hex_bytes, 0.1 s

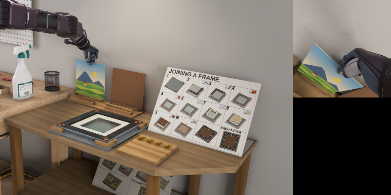R -273 383 1807, 9 99 15, 50 -17 85, 0, tips 13 32 104, 20 44 105, 6 43 105, -8 33 50, -18 33 46. Base. Camera 585, 2 29 96, 100 -6 0

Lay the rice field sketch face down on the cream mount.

7E275679B7D27FD800FFF800800800800800800800800800800800800800800800800800800
